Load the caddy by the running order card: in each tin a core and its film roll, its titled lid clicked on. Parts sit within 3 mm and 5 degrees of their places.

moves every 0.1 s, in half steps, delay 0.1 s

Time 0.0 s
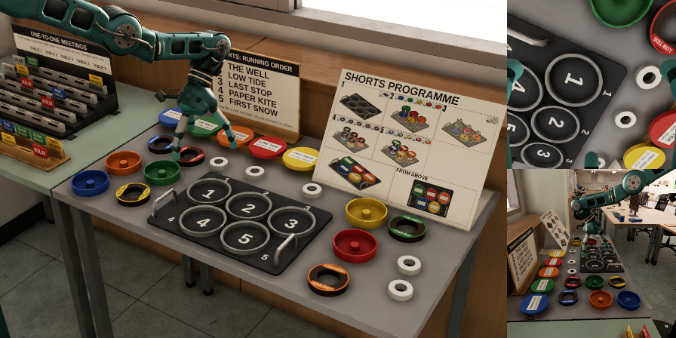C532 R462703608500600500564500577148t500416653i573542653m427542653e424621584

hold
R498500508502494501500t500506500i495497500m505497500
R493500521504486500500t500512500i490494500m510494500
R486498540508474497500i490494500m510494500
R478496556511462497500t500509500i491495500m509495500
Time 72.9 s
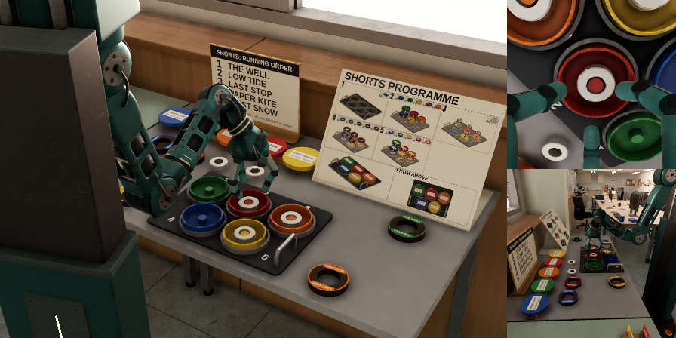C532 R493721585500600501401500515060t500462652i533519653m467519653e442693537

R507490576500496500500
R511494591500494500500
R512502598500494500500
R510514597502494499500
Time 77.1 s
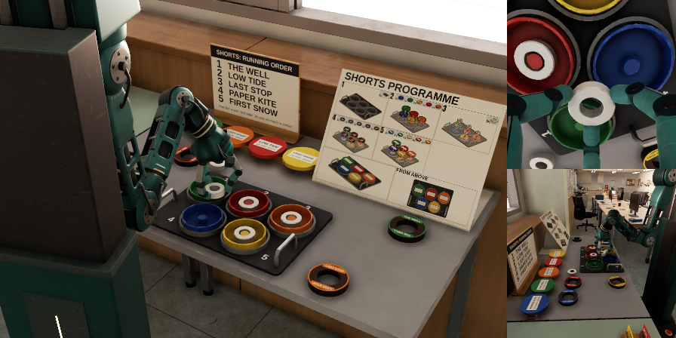C532 R470720578500600501400500500045t500469652i526515652m474515652e431696525

R475510459498498501500
R484506474
R493502488
hold
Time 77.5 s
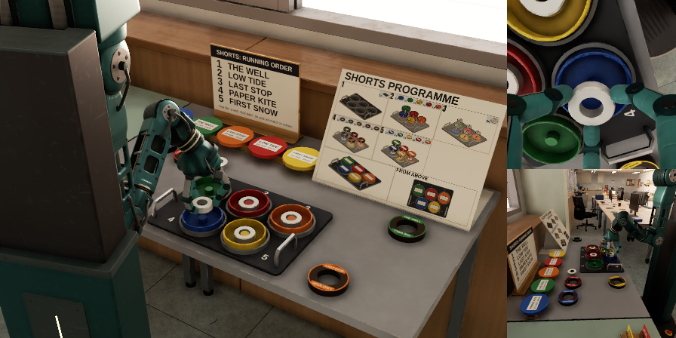C532 R464722568500600501400500498045t500469652i526515652m474515652e427696513

hold
hold
R500516500t500510496i488492495m512492495
R501530502497500500500
R500532500
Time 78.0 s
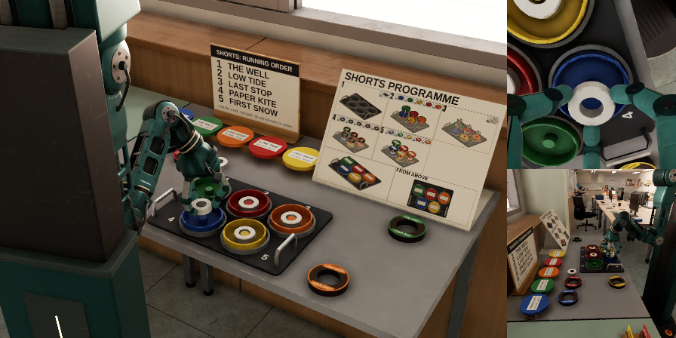C532 R464723568500600501400500498045t500469652i526515652m474515652e426696512

R500524500t500507498i491494497m510494497
R500516500t500502499i497498499m503498499
R500510500t500499500i501500500m499500500
Rt500499500i501501500m499501500
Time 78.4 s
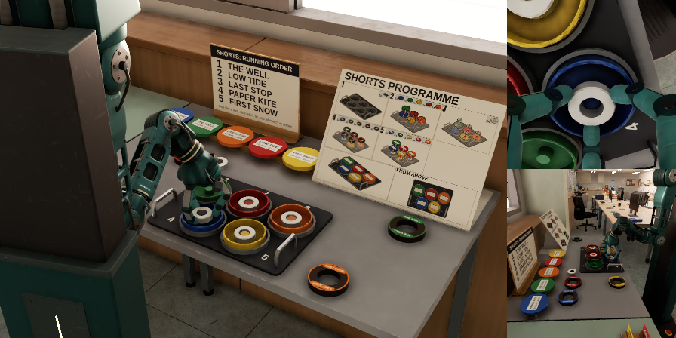C532 R464729568500600499400500498045t500469652i527515652m474515652e426696511

R500502500t500498500i502501500m499501500
Rt500498500i502501500m498501500
Rt500498500
Rm498501500
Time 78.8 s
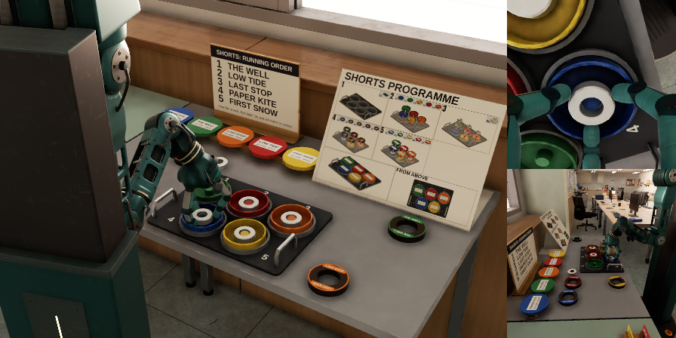C532 R464729568500600499400500498050t500466652i529517652m472516652e426696510

Ri501501500m498501500
R500496500t500499501
R500484500
R501472502
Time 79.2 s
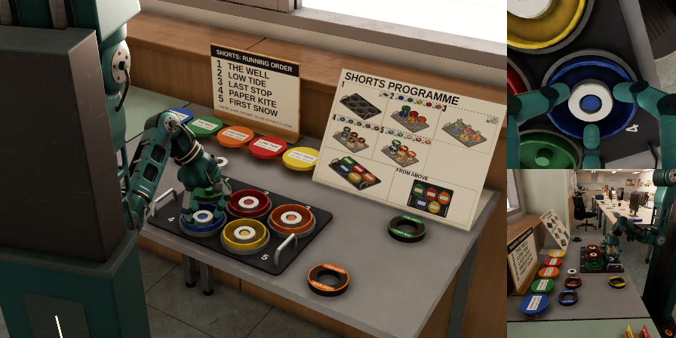C532 R464729568500600499400500498054t500465652i530518652m470518652e426696510

R501466504
R500466510t500498500i502501500m498501500
R502476524500502500500t500496500i504502500m497502500
R504488540500506500500
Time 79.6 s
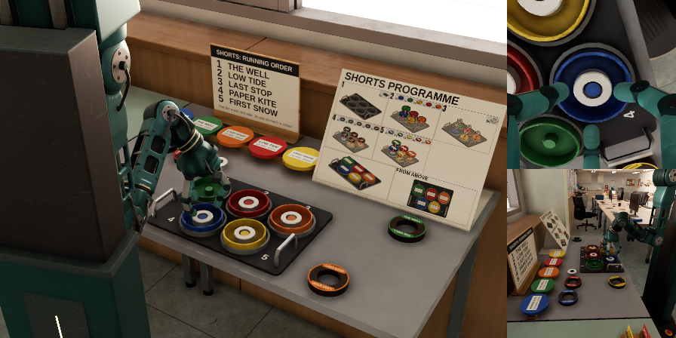C532 R464722569500600500400500498056t500464653i531518652m469518653e427696514

R506492562500510500500
R509490582500512500500
R510490599500514500500
R511492607500516500500
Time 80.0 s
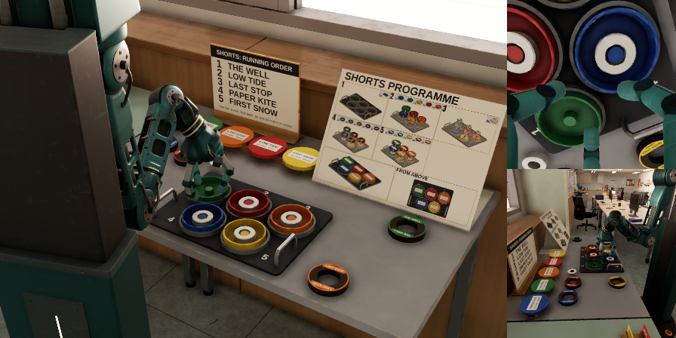C532 R466720584500600500400500506062t500461653i534520652m466519653e431695528

R510494609500516500500
R512498611502516499500
R512502611502516499500
R510506609503514500500
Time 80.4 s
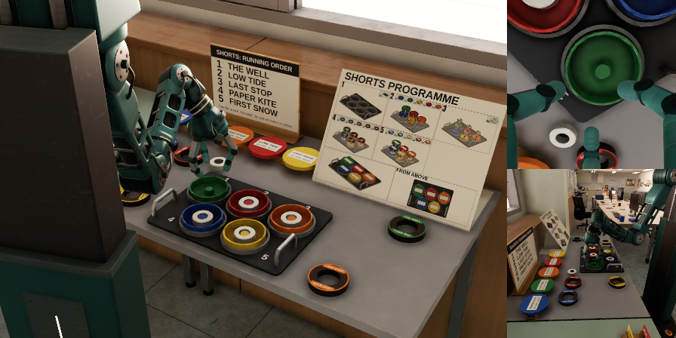C532 R468719608500600499402501518062t500461653i534520652m466519653e436689550

R510518602503514500500
R509530592500514500500
R507536576500512500500
R505534557503508500500
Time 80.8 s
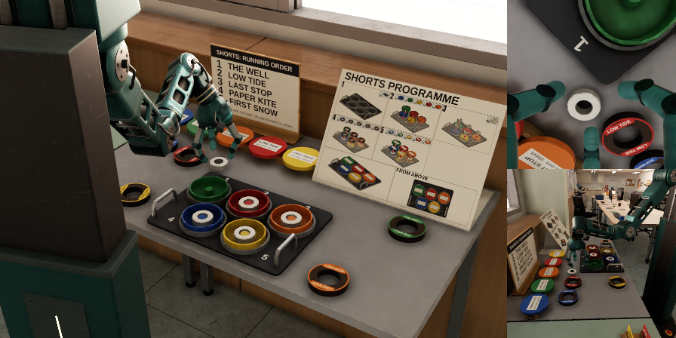C532 R470723629500600498404500529062t500461653i534520652m466519653e439677570

R503528539503504500500
R502518522503502500500
R502508509502502499500
hold
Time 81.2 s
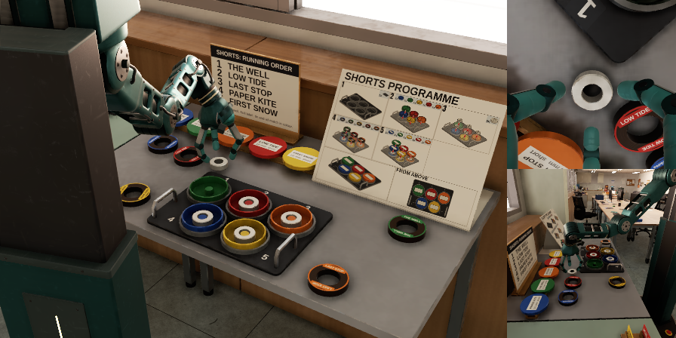C532 R471729637500600499405500532062t500461653i534520652m466519653e441668578

hold
hold
R499500493501500502500
R498502488503500500500
R498514491
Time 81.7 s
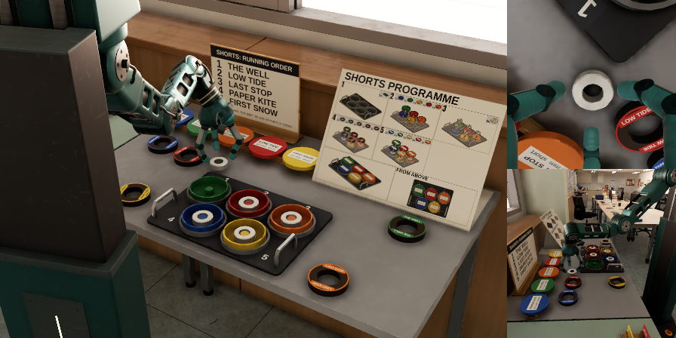C532 R471729637500600500405500532062t500461653i534520652m466519653e441669578

R499526498t500503500i498499500m503499500
R500526500t500509500i493496500m507496500
R500516500t500513500i490494500m511494500
R500508500t500512500i490494500m510494500
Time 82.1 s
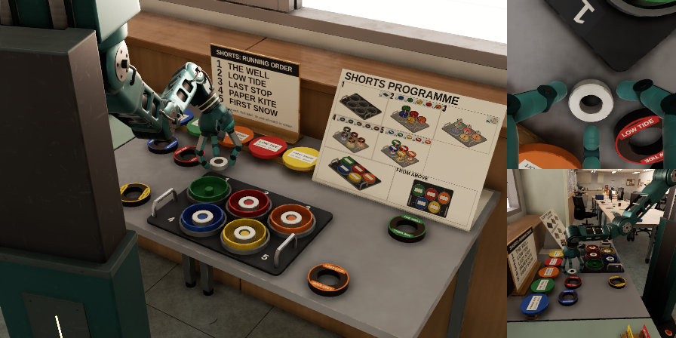C532 R471733635500600501405500532057t500464653i533519652m468518653e441670576

Rt500506500i496498500m505497500
Rt500504498i495497498m505497498
Rt500508496i490494496m511494495
R500504500t500512495i485492494m515491493
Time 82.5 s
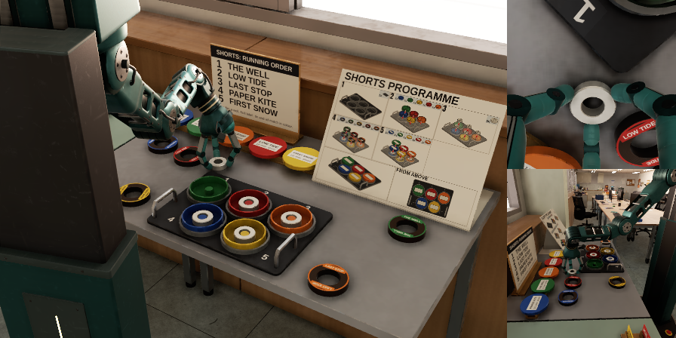C532 R471733636500600501405500532046t500470654i528516653m473516654e441670576

hold
R500498500
R500486500
R500472500
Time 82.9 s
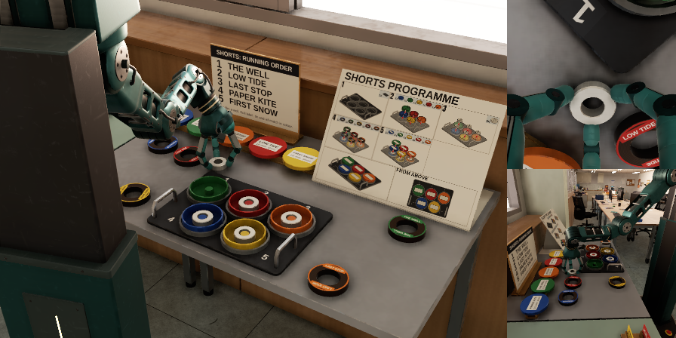C532 R471733635500600501405500532045t500470653i527516652m474515652e441670576

R500456497500498500500
R499448493500496500500
R498454481500490500500
R497468467500480500500
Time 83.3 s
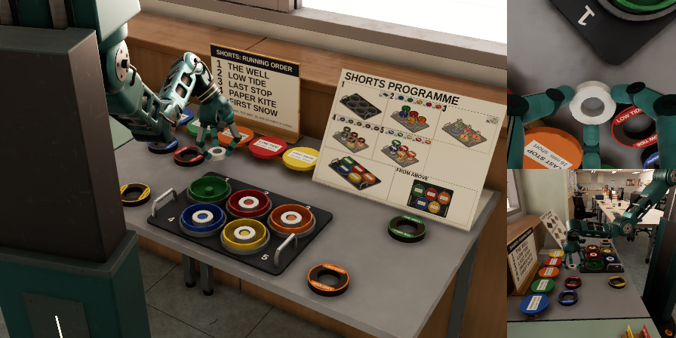C532 R471724634500600501405500530045t500470653i527516652m474515652e440672575

R496482450498470501500
R493490434498462501500
R490496423500454500500
R491498418499450498500
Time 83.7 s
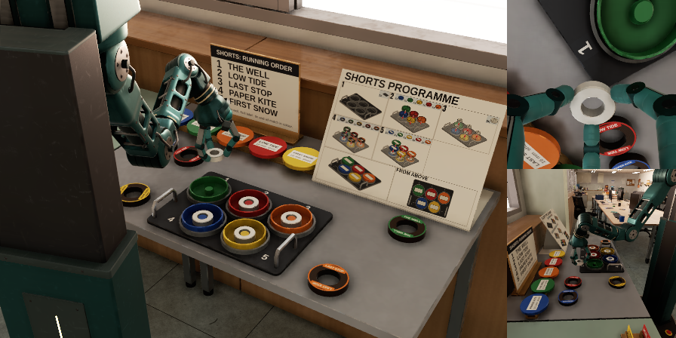C532 R469720623499600501400499506045t500470653i527516652m474515652e439681564

R491502418499450498500
R493506424500452500500
R493508434500460500500
R494506448500468500500
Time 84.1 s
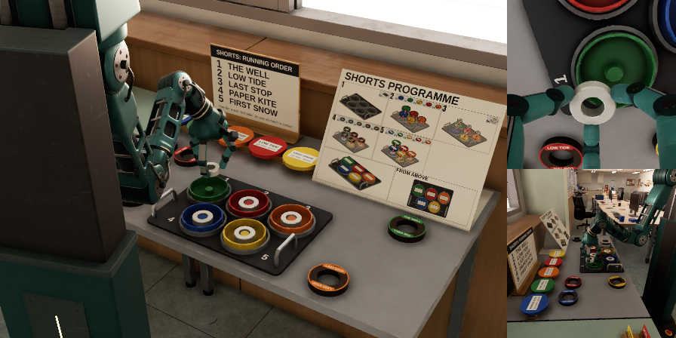C532 R468721605500600501405500470045t500470653i527516652m474515652e435691544

R495506465500478500500
R498504478500486500500
R500502490498494501500
hold
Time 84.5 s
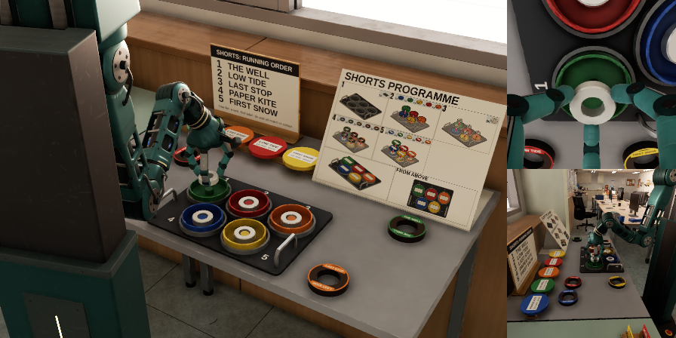C532 R467722598500600501410501456045t500470653i527516652m474515652e433694534

hold
hold
R497516500
R497530500
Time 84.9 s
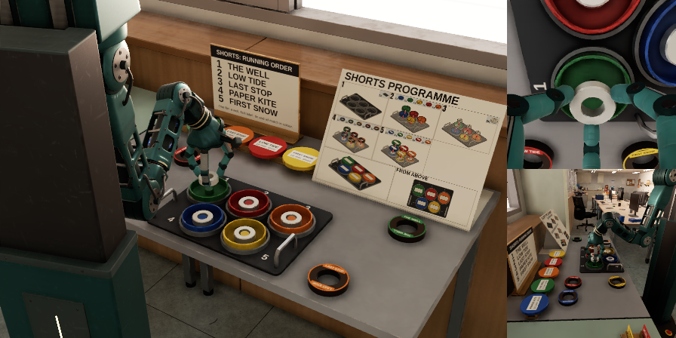C532 R467722598500600501410500456045t500470653i527516652m474515652e434694534

R497532500
R500524500t500509497i490494496m510494496
R500516500t500503499i496498499m504498499
R500510500t500499500i501500500m499500500
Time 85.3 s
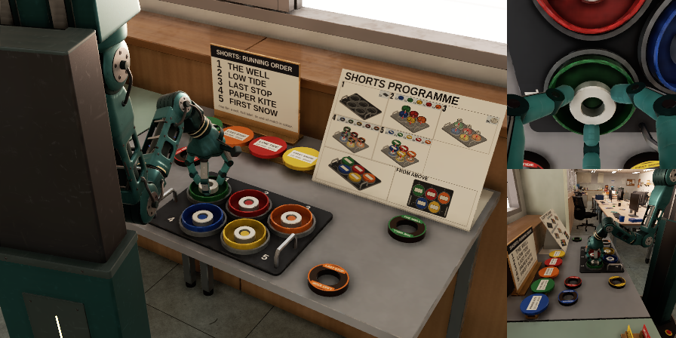C532 R466728598500600500410500456045t500470653i527516652m474515652e433695532

R500506500t500499500i501501500
Rt500498500i502501500m499501500
Rt500498500i502501500m498501500
Rt500496500i503502500m497502500
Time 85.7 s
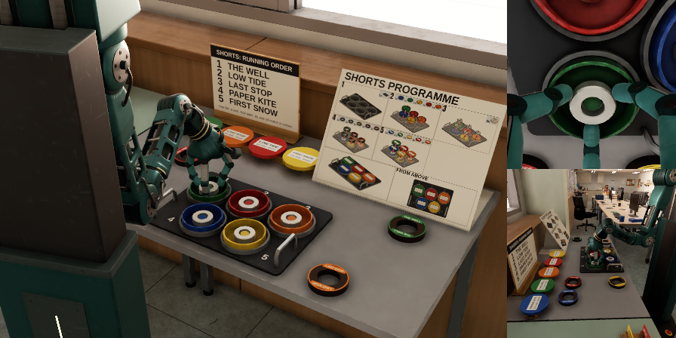C532 R466729598500600500410500456049t500468653i529517653m472516653e433695531

Rt500496500i502501500
Ri501500500
R500498500
R500486500
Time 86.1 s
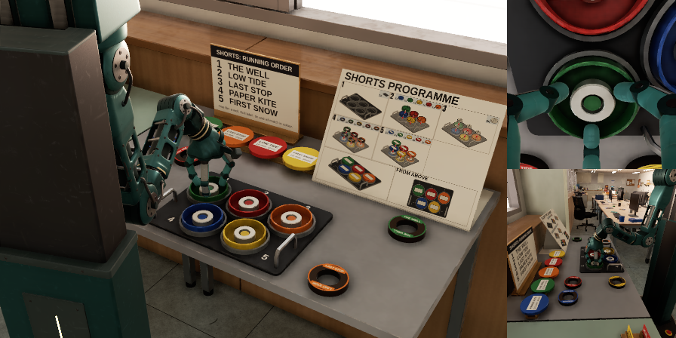C532 R467729598500600500410500456055t500464653i531518653m470517653e433695531

R500472500
R497464502
R495466509499498498500t500498500i502501500m498501500
R487476523499490498500t500493500i507504500m493504500
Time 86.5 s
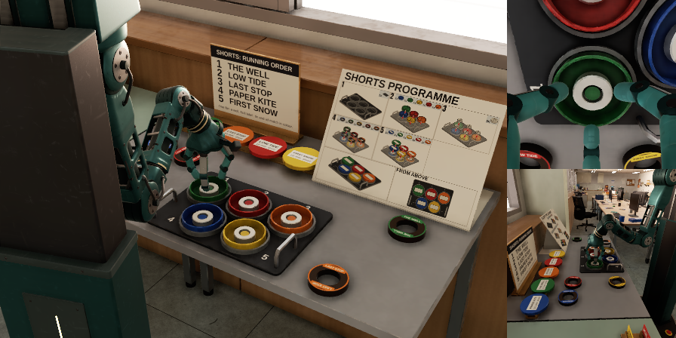C532 R466723599500600501410500456055t500464653i531518653m469518653e433694533

R477486539500484500500t500487500i512507500m488507500
R466492560500478500500t500484500i515509500m485509500
R457490578500472500500t500487500
R447490591500464500500
